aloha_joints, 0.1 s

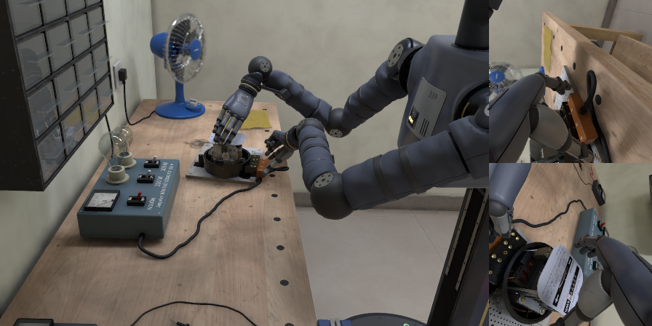R joints 21 35 7 104 -113 92 107, 537 -332 125, 42 -9 -90, 22 97 0, 96, tips 14 -23 117, 21 117 118, 4 114 121, -13 115 117, -27 107 100. L joints 55 -12 -89 83 21 -51 -11, 419 -303 50, 64 -14 -76, 21 98 -1, 96, tips 15 12 123, 24 -105 124, 7 -106 125, -10 -41 61, -21 -40 56. Torso joints 659. Camera 553 884 646, -5 -89 -45, -100 4 3
[0.963, -0.213, -1.556, 1.452, 0.368, -0.887, -0.184, 1.00, 0.015, 0.012, 0.123, 0.024, -0.105, 0.124, 0.007, -0.106, 0.125, -0.010, -0.041, 0.061, -0.021, -0.040, 0.056, 0.373, 0.619, 0.122, 1.806, -1.974, 1.602, 1.875, 1.00, 0.014, -0.023, 0.117, 0.021, 0.117, 0.118, 0.004, 0.114, 0.121, -0.013, 0.115, 0.117, -0.027, 0.107, 0.100, 0.659]

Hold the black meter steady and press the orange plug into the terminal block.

[0.978, -0.130, -1.538, 1.634, 0.368, -0.986, -0.157, 1.00, 0.015, 0.012, 0.123, 0.024, -0.105, 0.124, 0.006, -0.106, 0.126, -0.010, -0.041, 0.063, -0.021, -0.040, 0.058, 0.433, 0.647, 0.130, 1.819, -1.941, 1.661, 1.920, 1.00, 0.014, -0.021, 0.118, 0.021, 0.115, 0.118, 0.004, 0.115, 0.121, -0.013, 0.116, 0.116, -0.028, 0.111, 0.098, 0.658]
